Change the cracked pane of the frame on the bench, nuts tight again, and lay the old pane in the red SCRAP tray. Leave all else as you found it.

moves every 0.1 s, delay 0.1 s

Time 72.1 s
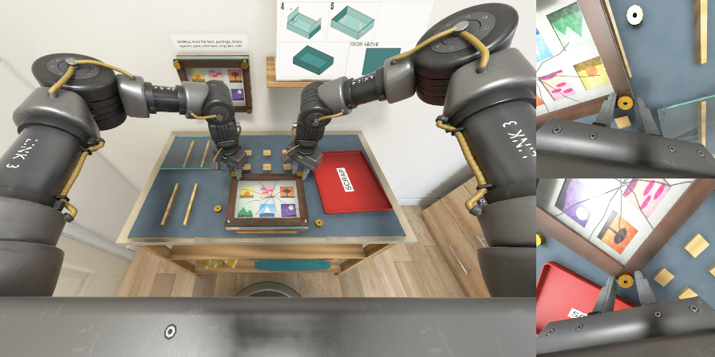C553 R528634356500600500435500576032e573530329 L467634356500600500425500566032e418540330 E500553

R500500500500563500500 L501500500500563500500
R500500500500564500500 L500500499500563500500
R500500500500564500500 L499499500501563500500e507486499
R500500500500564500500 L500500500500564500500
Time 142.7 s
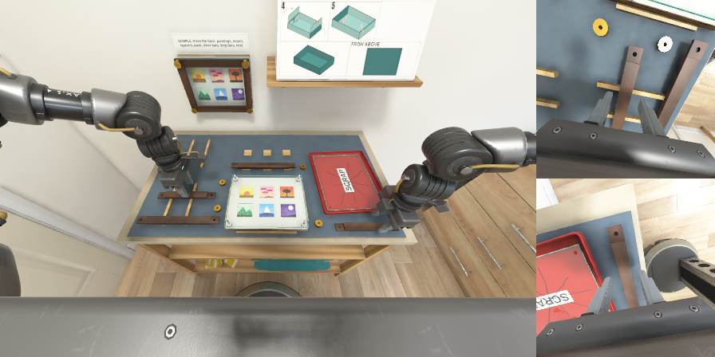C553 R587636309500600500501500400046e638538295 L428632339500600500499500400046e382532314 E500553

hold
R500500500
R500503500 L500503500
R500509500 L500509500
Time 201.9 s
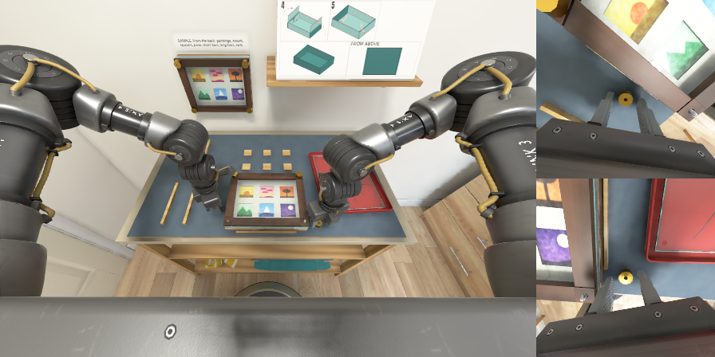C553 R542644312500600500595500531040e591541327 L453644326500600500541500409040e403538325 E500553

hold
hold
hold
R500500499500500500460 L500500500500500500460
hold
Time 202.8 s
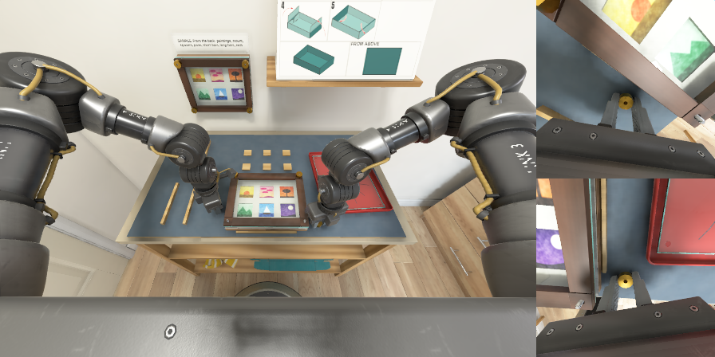C553 R541646312500600500595500531023e590544328 L453646327500600500541500409022e403541326 E500553

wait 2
R500494500 L500494500
R500487500500498500500 L500488500500498500500
R500481500500488500500 L500481500500485500500
R500477499500475500500 L500477499500470500500e498482496
R500473499500463500500e502473495 L500472499500455500500e498479495
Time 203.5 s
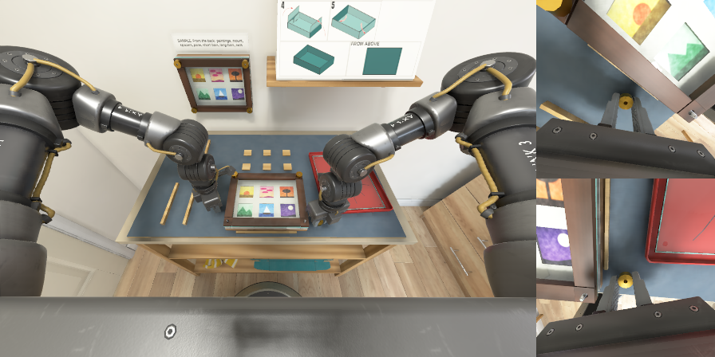C553 R541641312500600500592500539023e591538327 L453641326500600500551500414022e402536325 E500553

R500470500500456500500e502470494 L501470499500448501500e497478495
R498471500500453500500e502473494 L502471498500444500500e497481495
R496475499500452500500e500478495 L504475496500443500500e499484496
R494482499500452500500e496485497 L506482493500442500500e502488498
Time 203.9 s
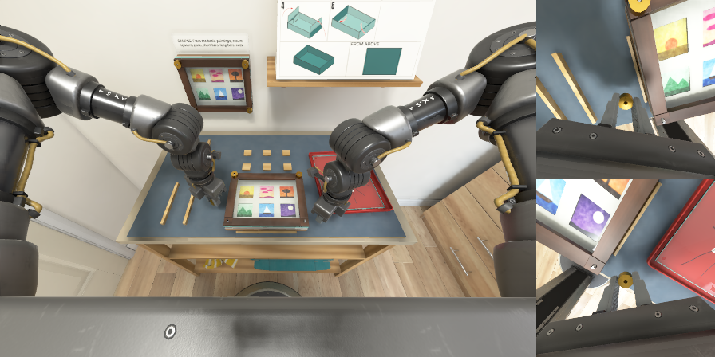C553 R541630312500600500556500583023e591528325 L454630326500600500594500465022e401529323 E500553

R491489498500452500500e492491500 L509489489499441500500e507494501
R489494498500452500500e489496502 L511494486499441500500e510497503
R488497497500452500500e487498503 L512497485500442500500e512499504
R487498497500452500500e487499503 L513498485500442500500e514500504
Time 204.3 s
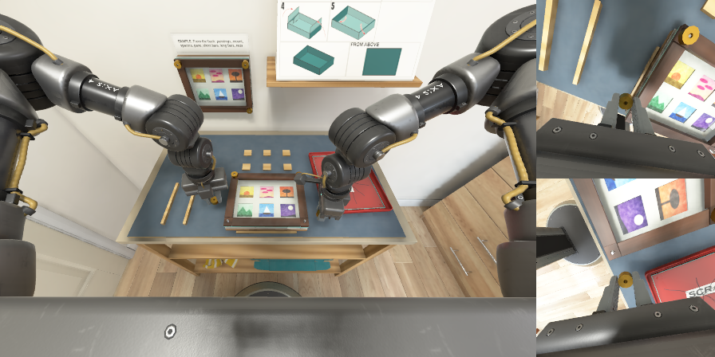C553 R538626312500600500504500600023e589526325 L456626323500600500595500531022e403527323 E500553

R487499497500452500500e486500503 L513499484500442500500e515500505
R487500498500452500500e486501503 L513500484500442500500e516500505
R488501498500452500500e486502504 L512501484500442500500e517501504
R488503498500452500500e487503504 L512503486499442500500e517502504
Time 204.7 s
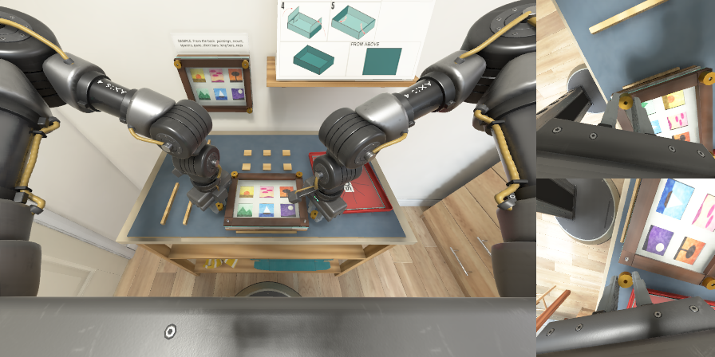C553 R533626311500600500438500578023e582526326 L462626316500600500539500592022e411527325 E500553

R489504497500453500500e487504504 L511504487499443500500
R490506498500454500500e488506504 L510506488500444500500
R492507498500457500500e491509504 L508507490500448500500
R495508499500466500500e494508503 L506508493500458500500
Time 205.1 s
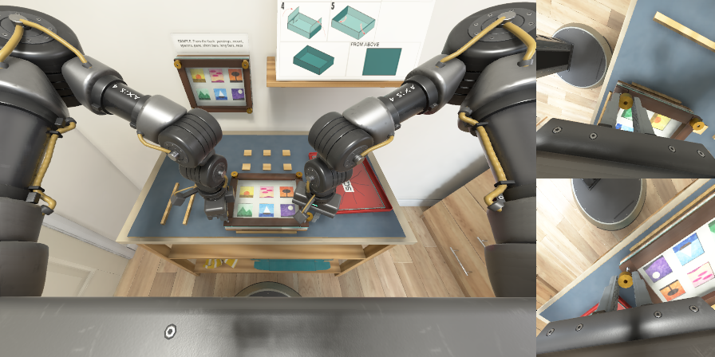C553 R529628310500600500404500528023e578528328 L466628311500600500467500594022e417529327 E500553

R497508499500476500500e495507502 L503507497500471499500
R499505500500488500500 L501504499500485500500
R500502500500495500500 L499502500500494500500
hold
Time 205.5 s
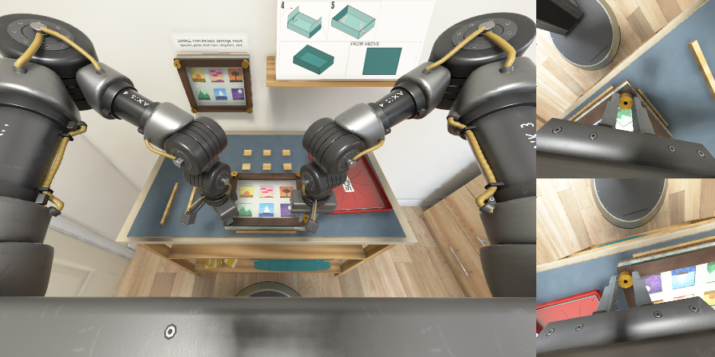C553 R528630310500600500400500499023e577530328 L467630310500600500436500577022e418530328 E500553

L500500500
R500499500
R500500500
R500501500 L500501500
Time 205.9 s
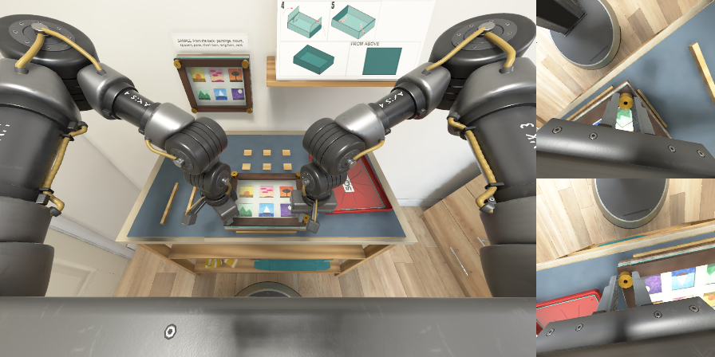C553 R528630310500600500400500499023e577530328 L467630310500600500436500577022e418530328 E500553

R501503500 L500503500
R501504500 L500505500
R501506500 L500506500
R500507500 L500506500
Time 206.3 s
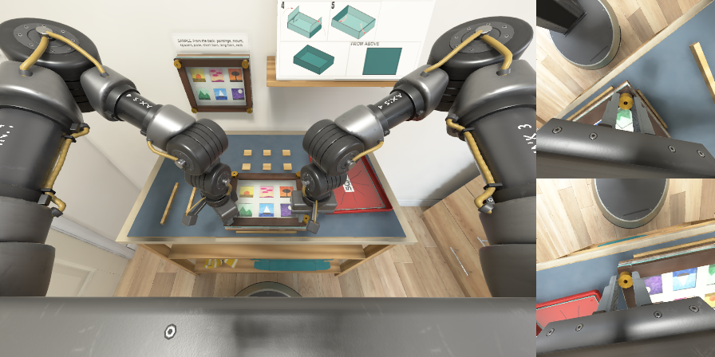C553 R528632310500600500400500499023e577531329 L467632310500600500436500577022e418532328 E500553

R500506500 L500505500
hold
hold
R500501500500523500500 L500500500500523500500
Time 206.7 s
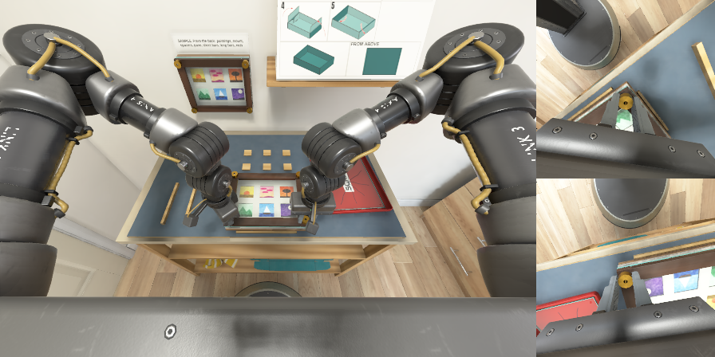C553 R528633310500600500400500499023e577533329 L467633310500600500436500577022e418533329 E500553

R500501500500546500500 L500500500500546500500
R500501500500562500500e499500500 L500500500500562500500
R500501500500564500500 L500500500500563500500
R500501500500565500500 L500500500500564500500e501499500
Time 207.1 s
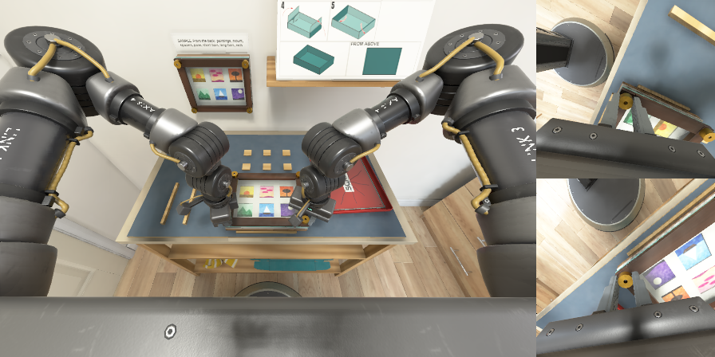C553 R528633310500600500421500562023e577533329 L467633310500600500499500600022e418533329 E500553

R500501500500565500500 L500500500500564500500
R500501500500564500500 L500500500500563500500
R500501500500564500500e499500500 L500500500500564499500e498500500
R500501500500565500500 L500500500500564500500
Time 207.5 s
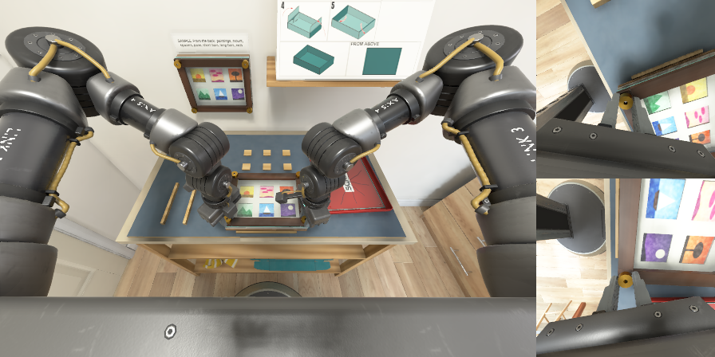C553 R528633310500600500483500599023e577533329 L467633310500600500566500575022e418534329 E500553

R500501500500565500500 L500500500500564500500
R500501500500564500500e500500500 L500500500500563500500e499500500
R500501500500564500500 L500500500500564500500
R500501500500564500500 L500500500500564500500
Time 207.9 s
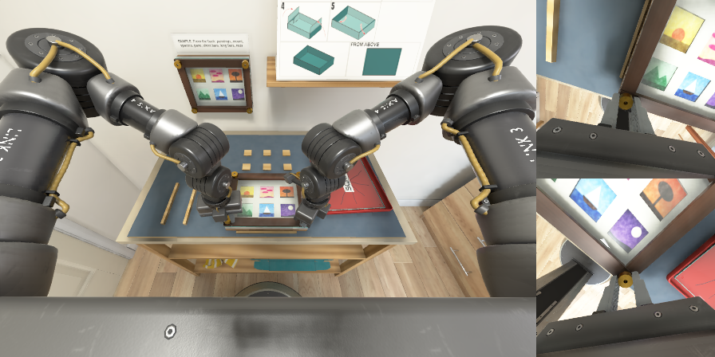C553 R528633310500600500570500571023e577533329 L467633310500600500600500491022e418534329 E500553

R500501500500564500500 L500500500500564500500e500499500
R500501500500564500500 L500500500500564500500
R500501500500564500500e499499500 L500500500500564500500
R500501500500564500500 L500500500500563500500
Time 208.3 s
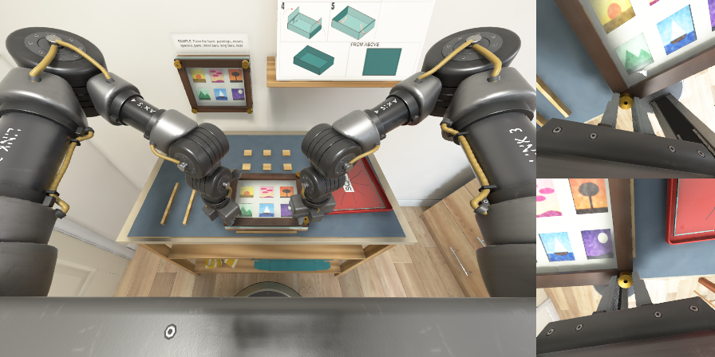C553 R528633310500600500600500506023e577534329 L467633310500600500568500427022e418534329 E500553

R500500500500564500500 L500500500500564500500e500499500
R500501500500564500500 L500500500500564500500
R500501500500563500500 L500500500500564500500
R500500500500564500500e500500500 L500500500500564500500
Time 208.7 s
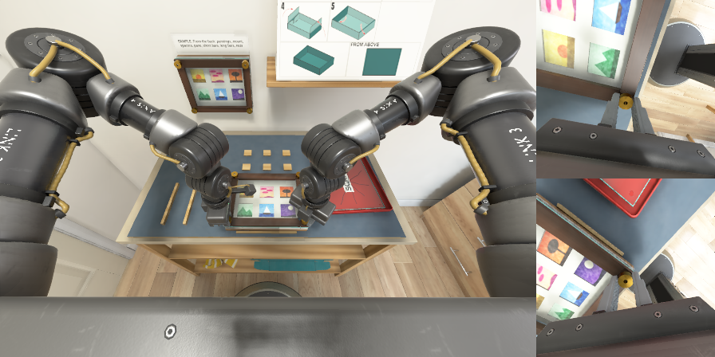C553 R528633310500600500563500423023e577534329 L467633310500600500480500402022e417534329 E500553

R500500500500564500500 L500500500500564500500
R500500500500564500500 L500500500500564500500e503498499
R500500500500563500500 L500500500500563500500
R500500500500563500500e500499500 L500500500500563500500
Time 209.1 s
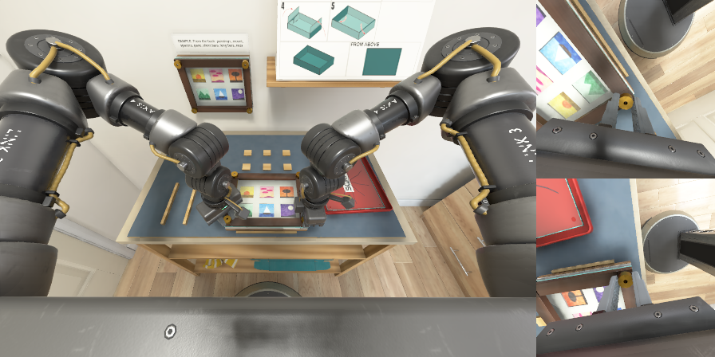C553 R528633310500600500495500400023e577534329 L467633310500600500420500441022e417534329 E500553

R500500500500560500500 L500500500500560500500
R500500500500541500500 L500500500500541500500
L500500500500519500500
R500500499500504500500
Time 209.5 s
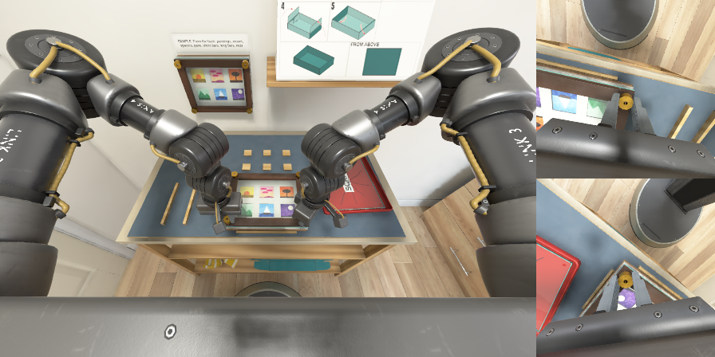C553 R528633310500600500435500424023e577534329 L467633310500600500400500502022e417534329 E500553

hold
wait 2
R500500499500500500510 L500500500500500500510
R500500499500500500509
hold
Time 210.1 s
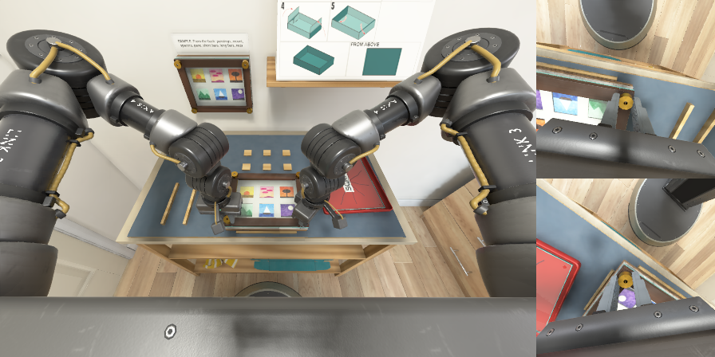C553 R528633310500600500434500425023e577534329 L467633310500600500400500504022e417534329 E500553

R500500500
R500500500500487500500 L500500499500488500500
R500500500500465500500e500498500 L500500499500465500500
R500500500500446500500 L500500500500446500500
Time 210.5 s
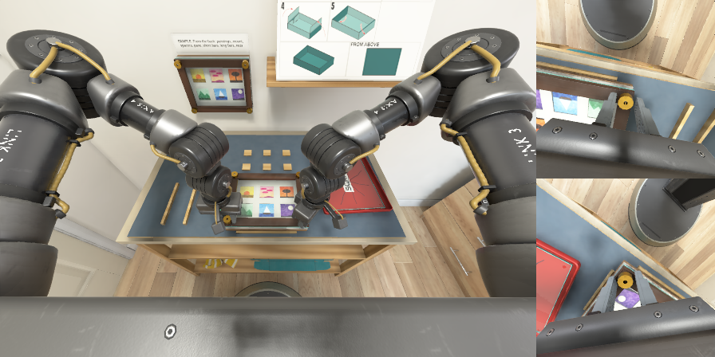C553 R528633310500600500442500419032e577534329 L467633310500600500400500494032e417535329 E500553

R500500500500438500500 L500500500500438500500e503497499
R500500500500437500500 L500500500500437500500
R500500500500436500500e499498500 L500499500500436500500
R500500500500436500500 L500499499500436500500
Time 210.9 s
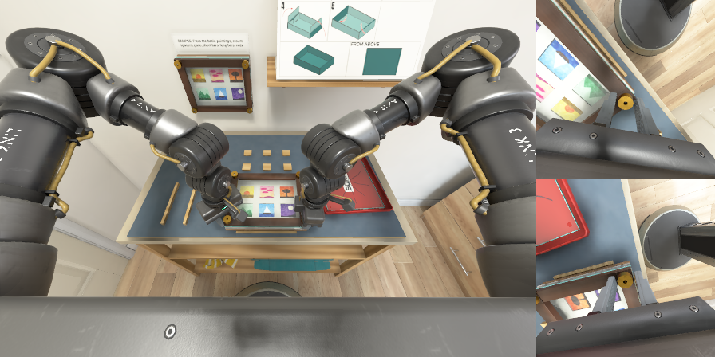C553 R528633310500600500517500402032e577534329 L467633310500600500435500424032e417534329 E500553

R500500501500436500500 L500500500500436500500
R500500500500437500500 L500501500500437500500
R500500500500436500500e500498500 L500500500500436500500e501498500
R500500500500437500500 L500500500500437500500
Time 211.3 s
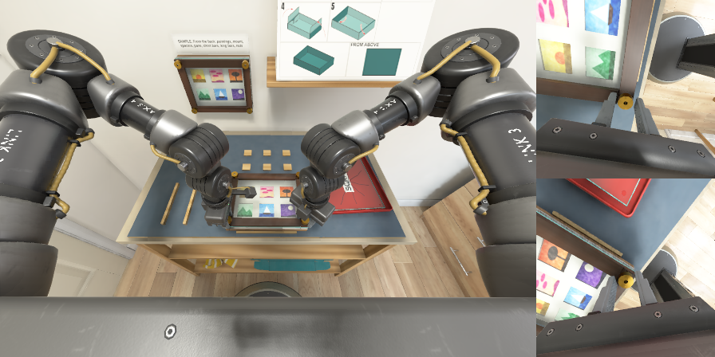C553 R528633310500600500579500439032e577534329 L467633310500600500503500400032e417535329 E500553

R500499500501436500500 L500499500500436500500
R500499500500436500500 L500500499500436500500
R500500500500436500500e501498499 L500500500500436500500e502498500
R500500500500436500500 L500500500500436500500
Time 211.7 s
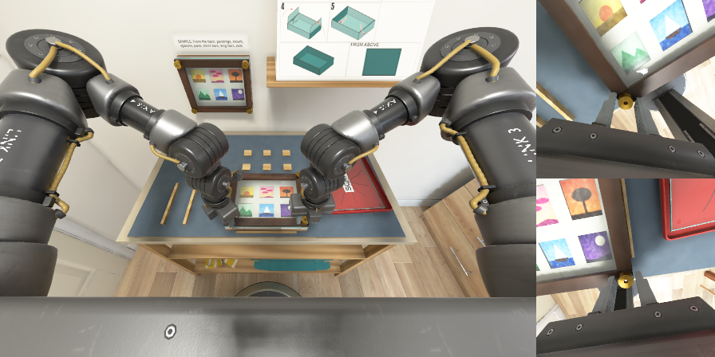C553 R528633310500600500596500528032e576534329 L467633310500600500582500443032e417534329 E500553

R500500500500436501500 L500499500500436500500
R500499500500437500500e501499500 L500499499500437500500
R500500500500436500500 L500500499500436500500
R500500500500436500500 L500501500500436500500e502498500
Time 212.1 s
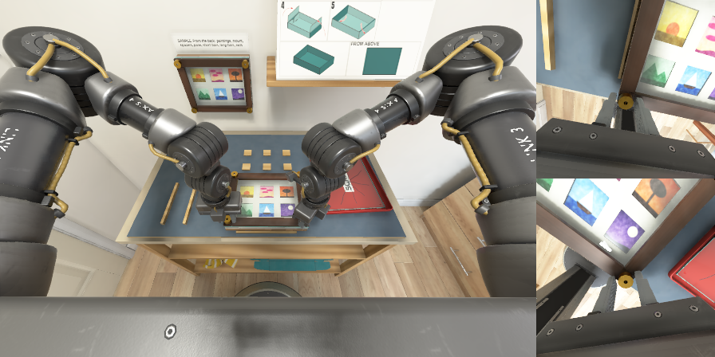C553 R528633310500600500544500590032e576533329 L467633310500600500597500522032e417534329 E500553

R500500500500436500500 L500500500500436500500
R501500500500437500500e500498500 L500500500500437500500
R501500499500437500500 L501499500500437500500
R500500500500436500500 L500500500500436500500
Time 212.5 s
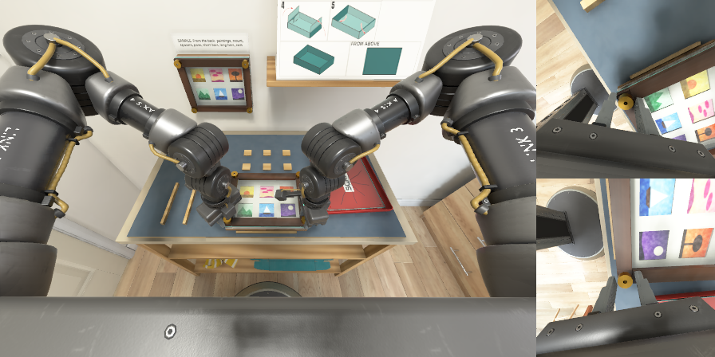C553 R528633310500600500472500596032e577533329 L467633310500600500557500582032e418533328 E500553

R500500500500436500500e500499500 L500500500500436500500e500499500
R500500500500437500500 L500500500500437500500
R500500500500436500500 L500500500500436500500
R500500500500449500500 L500500499500449500500
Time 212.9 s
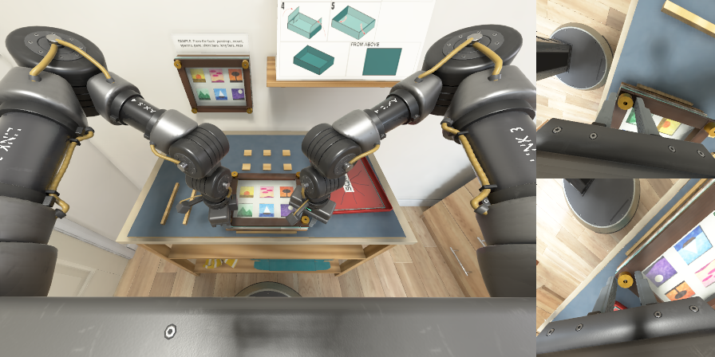C553 R528633310500600500406500534032e577533329 L467633310500600500467499594032e418533329 E500553

R500500500500471500500 L500500500500471500500
Le500497500
hold
R500500500500500500468 L500500499500500500468
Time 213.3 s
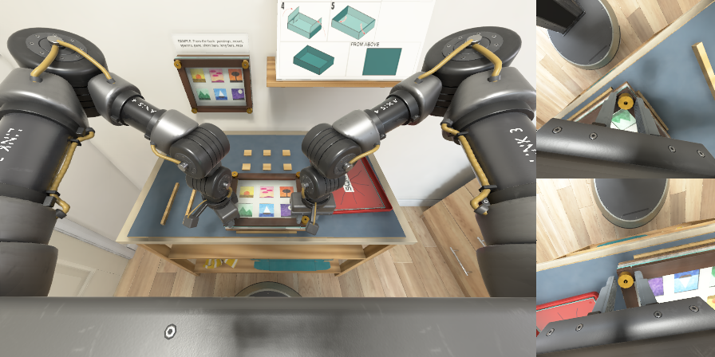C553 R528633310500600500400500499032e577534329 L467633310500600500436500577032e418533328 E500553

hold
hold
hold
hold
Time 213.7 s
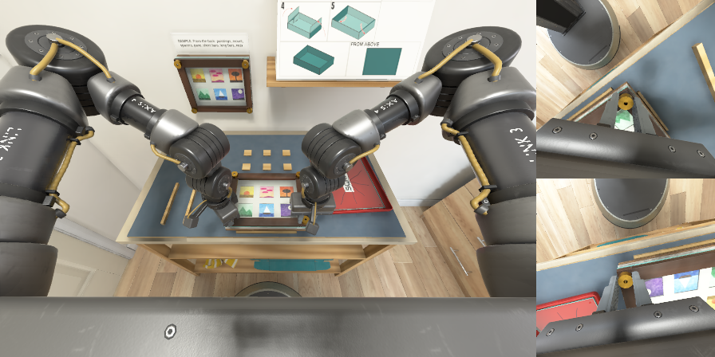C553 R528633310500600500400500499024e577533329 L467633310500600500436500577023e418533329 E500553

hold
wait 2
R500500500500524500500e499497500 L500500500500523500500
R500500500500547500500 L500500500500547500500
R500500500500562500500 L500500500499562500500
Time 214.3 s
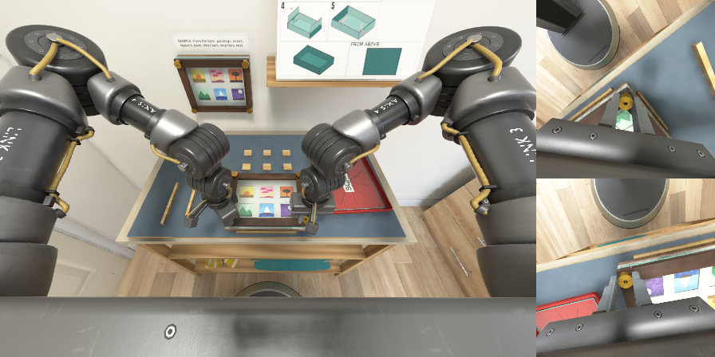C553 R528633310500600500401500516024e576533329 L467633310500600500450499586022e418533329 E500553

R500500500500563500500 L500500500499563500500e498500500
R500500500500563500500 L500500500500563500500
R500500500500564500500e500498500 L500500500500564500500
R500500500500564500500 L500500500500564500500
